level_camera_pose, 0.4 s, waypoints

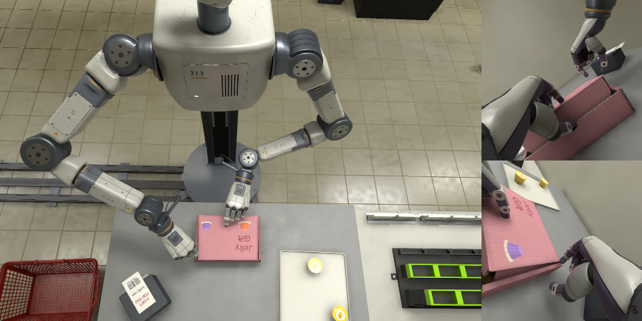R -132 1104 133, 12 98 -12, 69 -17 -70, 25, tips 15 19 124, 15 74 125, 6 44 74, -10 40 66, -21 39 59. L -4 1105 235, -20 78 -60, 17 63 76, 22, tips 16 -22 124, 15 -74 125, 6 -44 71, -10 -40 63, -22 -39 57. Base. Camera 1987, 3 92 38, 100 -4 0
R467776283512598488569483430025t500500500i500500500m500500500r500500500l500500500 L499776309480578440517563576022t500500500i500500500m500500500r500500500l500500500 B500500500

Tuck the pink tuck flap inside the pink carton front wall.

R467780283512598488570483431025t500500501r500500501l501500500 L499778311487590459518543589030t500505500i500496500
